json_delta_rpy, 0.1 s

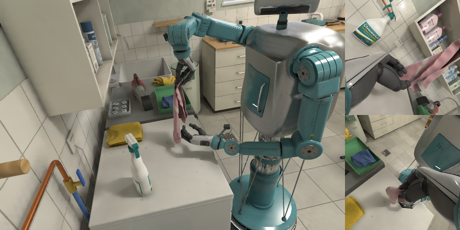R 468 -26 1188, 49 -15 -86, -85 -28 -44, 0, tips 8 42 123, 21 42 123, 5 52 128. L 450 21 969, 36 -92 16, -93 -37 0, 22, tips 15 -28 124, 21 -65 125, 4 -65 125. Base. Camera 562 820 1555, -5 -84 -53, -99 12 -10

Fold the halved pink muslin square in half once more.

{"right": {"position": {"x": -0.3, "y": -0.5, "z": -0.1}}, "left": {"position": {"x": 0.2, "y": -5.7, "z": 1.5}}}
